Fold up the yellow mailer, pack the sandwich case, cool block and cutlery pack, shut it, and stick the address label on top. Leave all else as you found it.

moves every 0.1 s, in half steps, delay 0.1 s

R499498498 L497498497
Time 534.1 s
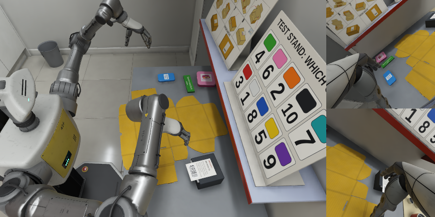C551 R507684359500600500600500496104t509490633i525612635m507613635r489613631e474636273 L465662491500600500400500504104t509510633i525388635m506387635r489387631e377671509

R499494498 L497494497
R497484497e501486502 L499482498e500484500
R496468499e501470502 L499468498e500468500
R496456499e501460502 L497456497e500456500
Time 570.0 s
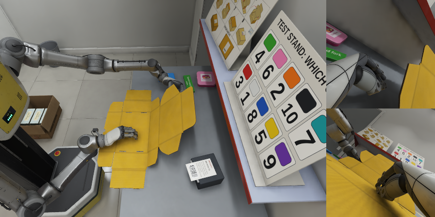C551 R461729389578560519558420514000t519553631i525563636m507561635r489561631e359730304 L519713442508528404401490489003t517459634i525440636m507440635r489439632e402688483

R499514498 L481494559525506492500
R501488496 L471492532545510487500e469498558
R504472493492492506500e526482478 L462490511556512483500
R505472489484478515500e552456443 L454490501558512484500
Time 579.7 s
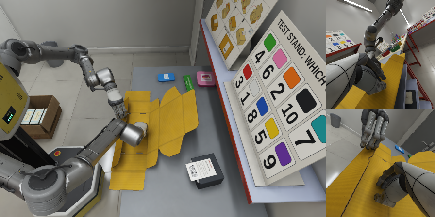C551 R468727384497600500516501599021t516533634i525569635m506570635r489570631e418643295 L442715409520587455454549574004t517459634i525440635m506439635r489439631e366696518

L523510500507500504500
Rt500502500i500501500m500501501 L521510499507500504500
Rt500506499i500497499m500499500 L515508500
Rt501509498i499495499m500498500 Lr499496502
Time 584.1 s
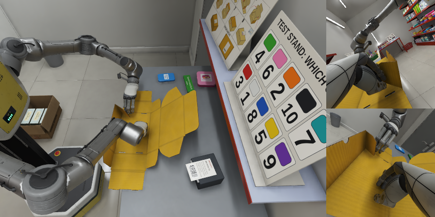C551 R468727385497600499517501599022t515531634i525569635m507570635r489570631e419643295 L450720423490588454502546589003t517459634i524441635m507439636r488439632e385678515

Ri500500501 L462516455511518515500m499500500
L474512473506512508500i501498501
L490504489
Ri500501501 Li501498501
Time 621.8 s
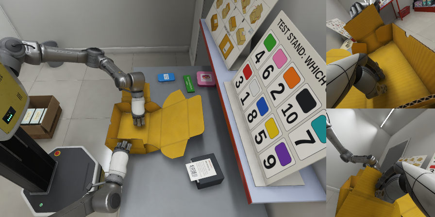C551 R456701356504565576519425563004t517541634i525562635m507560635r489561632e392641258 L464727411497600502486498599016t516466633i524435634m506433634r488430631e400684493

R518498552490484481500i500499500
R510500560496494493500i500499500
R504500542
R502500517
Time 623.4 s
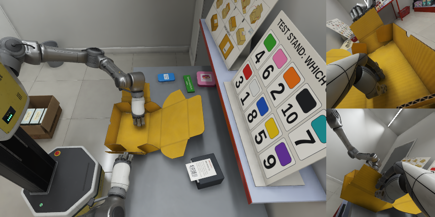C551 R458703341505570571515429569004t517541634i525560636m507560635r489561632e392637258 L464727411497600502486498599016t516466633i524435634m506433634r488430631e400684493

R498532450488504505500e495494497 Li501497501
R496530450488504505500
R497522448491504504500
R497496439493502502500
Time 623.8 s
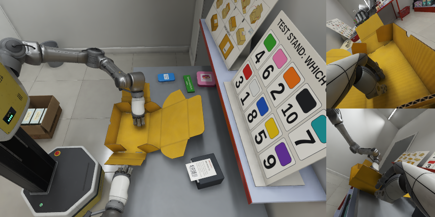C551 R458710329504576565520435574003t517541634i525560636m507560635r489561632e389636256 L464727411497600502486498599016t516466633i524435634m506433634r488430631e400684493

R497466439
R504440462499502504500
R509428490503504511500
R516440517510514527500e501470504 Lt500498500
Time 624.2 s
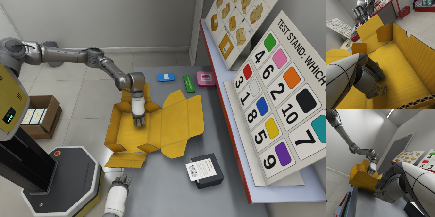C551 R458701318503577564523437574003t517541634i525560636m507560635r489561632e385632253 L464727411497600502486498599016t516466633i524435634m506433634r488430631e400684493

R522464535515526545500e510484509
R526482546517532554500e515492512 Li500498501
R527488550519532556500e515496512
R528488551519532556500e515498512
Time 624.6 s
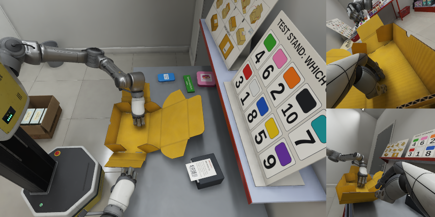C551 R462694326491568573556443560003t517541634i525560636m507560635r489561632e386627254 L464727411497600502486498599016t516466633i524435634m506433634r488430631e400684493

R528488551519534556500e514494512
R526490552519534556500e517492515 Lt500499500
R526490552517534556500 Li501497501
R526490552517534556500
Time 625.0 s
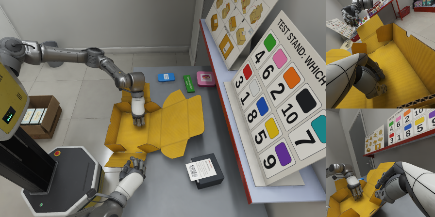C551 R468690337484551584587467536003t517541634i525560636m507560635r489561632e389626257 L464727411497600502486498599016t516466633i524435634m506433634r488430631e400684493

R524490551517534554500
R522492553517534554500
R519498556516532551500e519504515
R515512572510520533500e531514524
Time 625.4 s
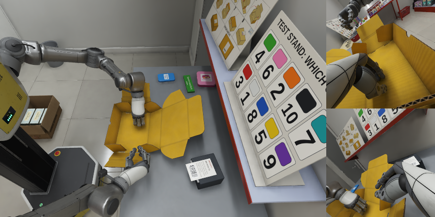C551 R474688348489533594599503511003t517541634i525560636m507560635r489561632e391625259 L464727411497600502486498599016t516466633i524435634m506433634r488430631e400684493

R510526591503508513500e546522538
R505536602499502504500e563512561
R502536598e564496572
R501522560e543492552 Lt500498500
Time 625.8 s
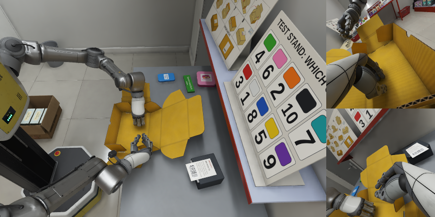C551 R476693367491529595599514505003t517541634i525560636m507560635r489561632e400627267 L464727411497600502486498599016t516466633i524435634m506433634r488430631e400684493

R501508521e517492523 Li500498501
Lt500498500m500499501
hold
Ri500501500
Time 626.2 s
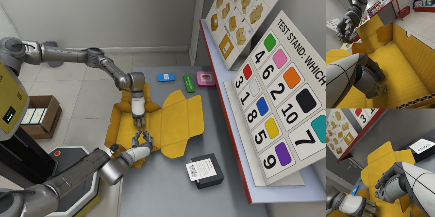C551 R476695372491530595599513505003t517541634i525560636m507560635r489561632e405626273 L464727411497600502486498599016t516466633i524435634m506433634r488430631e400684493

Rt498491502i502514501m500505501r500501500
Rt494465502i503542499m501528502r500515502
Rt491444495i502566486m501558493r499544498
Rt491436481i500563477m500565483r500563488
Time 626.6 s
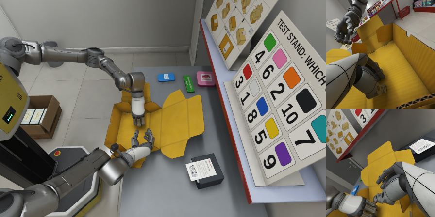C551 R476695372491530595599513505048t513519637i527589637m507578637r489571633e405626274 L464727411497600502487498599016t516466633i524435634m506433634r488430631e400684493

Rt494455481i497538480m499549479r500560478
Rt497475484i498518486
Ri499506494m499512490
Rt500497496r500507494
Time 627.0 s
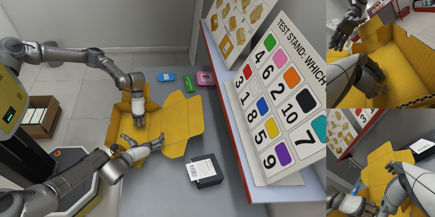C551 R476695372491530595599513505104t506463617i525641613m507638616r489638613e405626274 L464727411497600502487498599016t516466633i524435634m506433634r488430631e400684493

Rt500499498
R498504501500500502500r500503497 Lt500499500i501497501m500498501
R491522502499496510500 Lt500500501
R483538502498494518500
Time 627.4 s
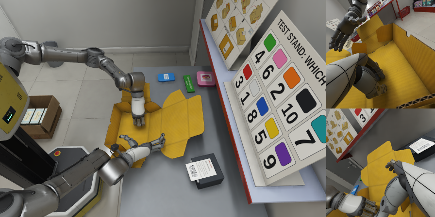C551 R475696372490530595599515505104t506461615i525642611m506643612r489643609e405626274 L464727411497600502487498599016t516466633i524435634m506433634r488430631e400684493

R480536499499494514500
R476524498499494506500 Lt500501500i500497501
R474512497500494498500
R471502499502496492500 Lt500502500
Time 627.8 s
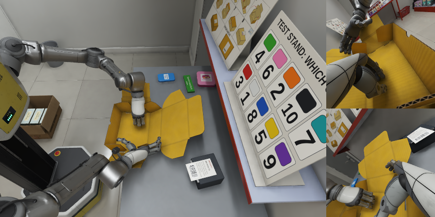C551 R471703371483530594597523510104t506461615i525642611m506643612r489643608e404633271 L464727411497600502486498599016t516466634i524435634m506433634r488430631e400684493

R467498500503498488500
R465496501503496486500 Lt500499500i500497501
R463498501501496486500 Lt500497500i500498501m500499501
R463498501501496488500 Lt500496500
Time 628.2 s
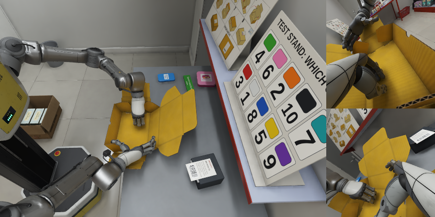C551 R464702371484530594598514513104t506461615i525642611m506643612r489644608e402633268 L464727411497600501487498599016t516466633i524435634m506433634r488430631e400684493

R463502501503494488500 Li500499501
R463506499503494488500e489514487 Lt500497500
R463508499503494488500r499499501e494514492 Lt500498500i500498501
R465510499503494488500 Lt500499500m500498501
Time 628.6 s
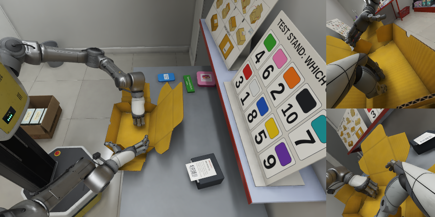C551 R456703370484530594599504516104t506461615i525642611m506643612r490644608e399633265 L464727411497600502487498599016t516466634i524435634m506433634r488430631e400684493

R465512499503494488500 Li500497501
R467516500501494488500 Lt500501500
R473520501498496483500r499498502
R476526504496498476500
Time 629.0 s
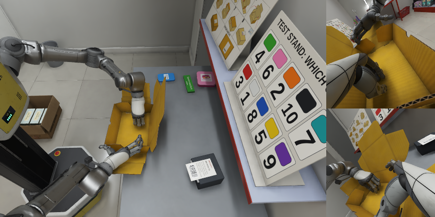C551 R449706370483531593598493520104t506461615i525642611m506643612r489644608e397636263 L464727411497600502487498599016t516466634i524435634m506433634r488430631e400683493

R478530505494498474500 Li501496501
R480530505494500474500r498499501
R483528508498504477500
R486524513501510480500e511532513 Lt500499500i500497501
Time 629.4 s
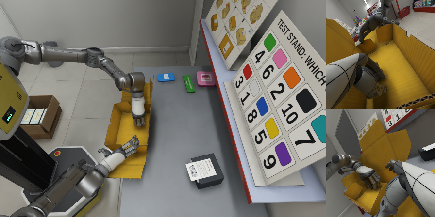C551 R445712370490538592594474521104t506461615i525642611m506643612r489643609e397641263 L464727411497600501487498599016t516466633i524435634m506433634r488430631e400683493

R493514521503520488500e518522519 Lt500498500
R498504524500524498500 Li500498501
R502500517500516502500 Lm500499501
R500500508500506502500
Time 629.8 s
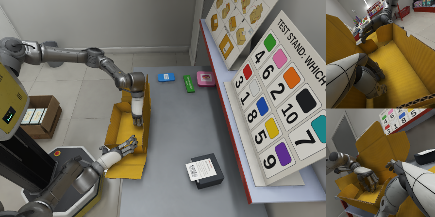C551 R444714374505538592594467508104t506461615i525642611m506643612r488643609e400646266 L464727411497600502487498599016t516466633i524435634m506433634r488430631e400684493

hold
Rr500499500 Lt500499500m500498501
Li500497501
Rt500501501i500498502m500498502r500498502 Lt500500501
R506498500504500501500t500504502i500495505m500495505r500496505
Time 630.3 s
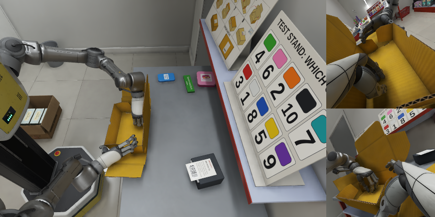C551 R444715374507538592594467507104t506461615i525642611m506643612r489643608e401646267 L464727411497600502487498599016t516466633i524435634m506433634r488430631e400684493

R513494497506502500500
R518492494506502500500t500501500i500498502m500499502r500496504 Li501497501
R517492496506500500500t499502502i500500499m500501499r499496504 Lt500501500
R511496499t499502502
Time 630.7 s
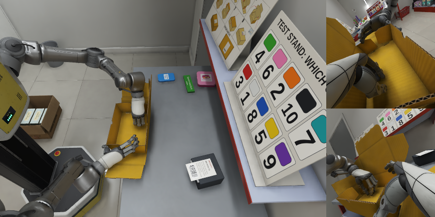C551 R447713373507534594594466505104t506465617i525638616m506639617r490639613e400647266 L464727411497600502487498599016t516466634i524434634m506433634r488430631e400684493

Rt499506504i500498502m500498501r499496503 Lt500502500
Rt499505503r499496503
Rt499504502 Lt500501500
R501500502501500502500t499505502i500497502m500497502r498496503 Lt500498500i500497501
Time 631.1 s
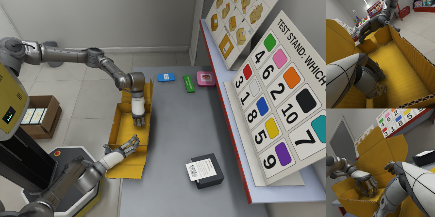C551 R448713373507533594594466505104t506468620i525636617m506637617r490635616e400647266 L464727411497600502486498599016t516466633i524435634m506433634r488430631e400684493

Rt499505502 Lt500497500i500498501m500499501
Rt499504502 Lt500496500
R500502502t499503502m500499501r498497502 Lt500496500
Rt499501501 Lt500497500
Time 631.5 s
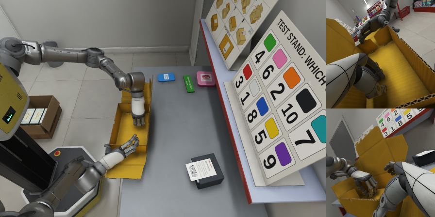C551 R448713373507533594594466505104t507471621i525634619m506635619r490633618e400647266 L464727411497600502487498599016t516466634i524435634m506433634r488430631e400684493

Rt499499500i500501500 L495508503t500498500i500498501m500498501r500499500
Rt499499499m500501500 L495482503t499503500i500494501m501495501r500497500
L496452501t499508500i501491501m501492501r500495500
Rr497498502 L498432501t498509500i501492500r500495500
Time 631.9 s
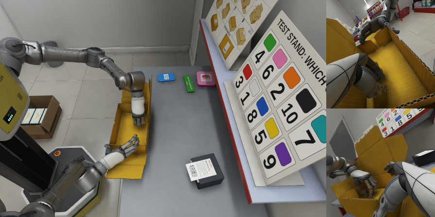C551 R448713373507533594594466504104t507470621i525635619m506635619r492632618e400647266 L464725411496600502486498599020t516467634i524431635m506430635r488428631e400683493

Rt500500499 L493424502496502499500m500496500
L491416504488504497500
L487408509482504498500
Rt500499500 L484402513474506496500
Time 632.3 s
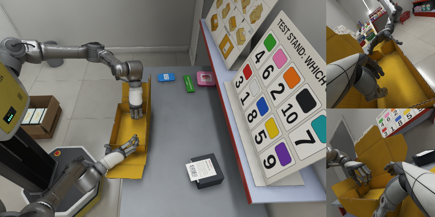C551 R448713373507533594594466504104t507470621i525635619m506635619r491632619e400647266 L462705411498600494488505599033t515474634i525425635m507424635r488424631e401676498

Ri500501500 L485408527468508494500
L489428551466504497500
L495452577460500502500
L500470597458498504500
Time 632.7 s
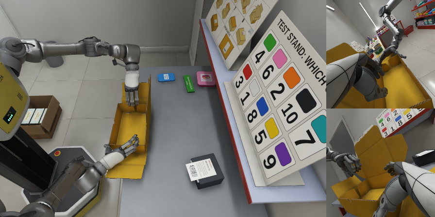C551 R448713373507533594594466504104t506469620i525636619m506635619r491632619e400647266 L460690418501596473492526596033t515474634i525424635m507424635r488424631e396675505

L503482610455498505500
L505486613455498505500
L505490613457498506500
L503496610461498507500
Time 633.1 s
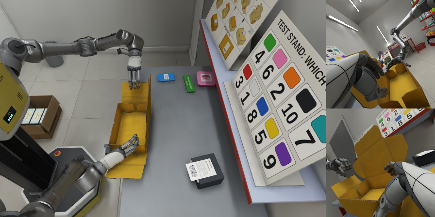C551 R448713373507533594594466504104t506469620i525636619m506635619r491632619e400647266 L461685440500583444490556582033t515474634i525424635m507424635r488424631e384681514

L504510606472498505500
L504526600e492498508
L503546585498500501500e497494505
L502562565e501502496
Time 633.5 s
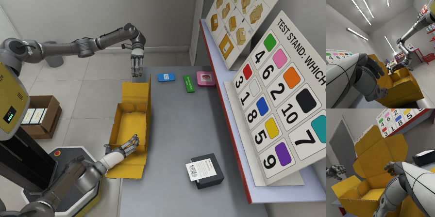C551 R448713373507533594594466504104t506469620i525636619m506635619r491632619e400647266 L462687462499572431487568572033t515474634i525425635m507424635r488424631e378685517

L499578535e503516486
L499586506e503526480
L497572479
L496540458
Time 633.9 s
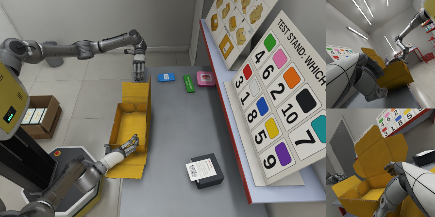C551 R448713374507533594594466504104t506469620i525636619m506635619r491632619e400647266 L462705467498572431487569572033t515474634i525425635m507424635r488424631e377690514

L496512458
L495502478
hold
L498500500
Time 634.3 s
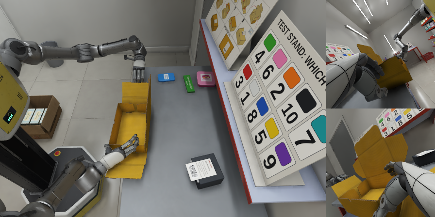C551 R448713373507533594594466504104t506469620i525636619m506635619r491631619e400647266 L462707461498573431487568572033t515474634i525425635m507424635r488424631e377692513

hold
hold
L499484479497502497500
L500470459493504496500
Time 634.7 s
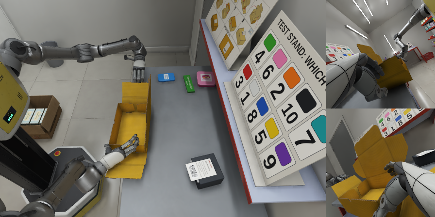C551 R448713373507533594594466505104t506469620i525636619m506635619r491631619e400647266 L462707461498572431487568572033t515474634i525425635m507424635r488424631e376692513

L501468449493506496500
L501472447493506494500
L500476444496506493500
L498478444500506494500
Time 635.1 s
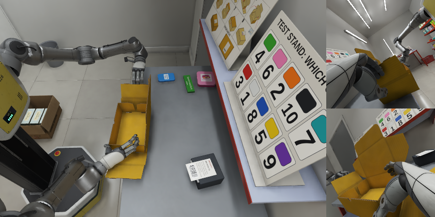C551 R448713373507533594594466504104t506469620i525636619m506635619r491632619e400647266 L462701450498569428493572569033t515474634i525425635m507425635r488424631e379694510

L496480441502508492500e519498482
Rt500501500 L498484444502508492500m500498501e519498480
L497492464e514500485
Lm500497501e506500493
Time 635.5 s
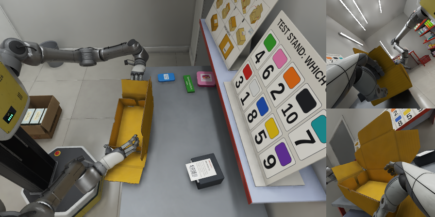C551 R448713373508533594594466504104t506468620i525636619m506635619r491633619e399647266 L462697438498570428500572570033t515474634i525424635m506425635r488424631e382694506

hold
hold
R498498500500500500500 L498498500500500498500
hold
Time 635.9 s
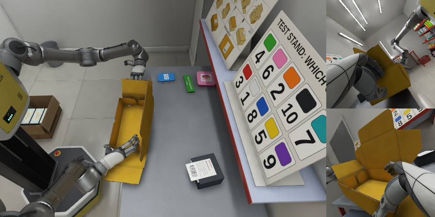C551 R448713373508533594594466504104t506468619i525636619m506635619r491633619e399647266 L462697438498570428500572570033t515474634i525425635m506425635r488424631e382694506

hold
hold
R498498500500500500500
hold
hold
